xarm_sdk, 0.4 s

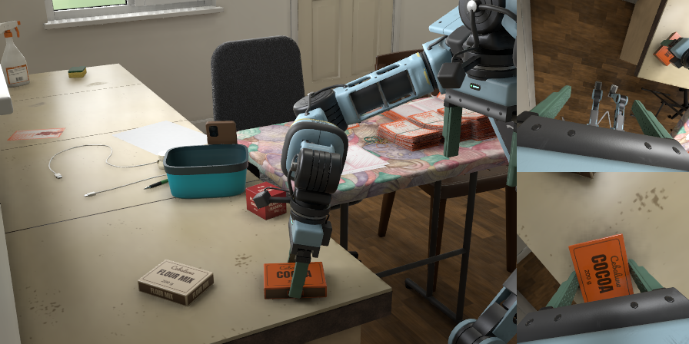R 551 -139 729, 20 -7 -98, -41 -91 -2, 85. L 401 131 1015, 0 0 -100, 0 -100 0, 110. Camera 985 720 1326, -37 -85 -38, -91 41 -4
right.set_servo_cartesian([551.1, -139.4, 729.3, -179.1, -11.9, -24.4])
right.set_gripper_position(655)
left.set_servo_cartesian([401.0, 130.6, 1015.0, 180.0, 0.0, 0.1])
left.set_gripper_position(850)

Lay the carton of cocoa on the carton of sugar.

right.set_servo_cartesian([550.6, -143.2, 739.9, -179.1, -11.9, -24.4])
right.set_gripper_position(620)
left.set_servo_cartesian([401.0, 130.5, 1015.3, 180.0, 0.0, 0.1])
